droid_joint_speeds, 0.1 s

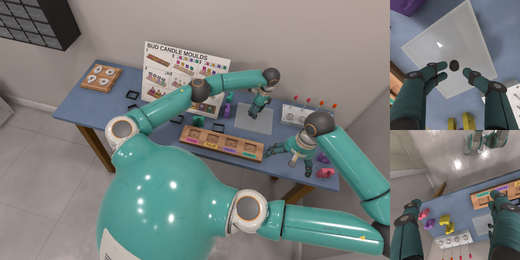R joints 130 103 -68 133 124 -100 -27, 332 -280 211, 0 0 -100, 0 100 0, 126, tips 0 -75 146, 12 74 147, -12 74 147. L joints 121 12 -70 36 -93 93 35, 613 -83 58, 1 0 -100, 97 -26 1, 29, tips 0 23 146, 12 -22 147, -12 -22 147. Torso joints 367. Base. Camera -142 -178 929, 48 28 -83, 53 -84 3

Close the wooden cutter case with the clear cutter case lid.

[0.00, 0.00, 0.00, 0.00, 0.00, 0.00, 0.00, 0.00, 0.000, 0.000, 0.000, 0.000, 0.000, 0.000, 0.000, 0.000, 0.000, -0.08, 0.03, -0.03, 0.07, -0.02, -0.07, 0.02, 0.85, 0.000, -0.013, 0.000, 0.000, 0.016, 0.000, 0.000, 0.016, 0.000, 0.000, 0.000, 0.000, 0.00]
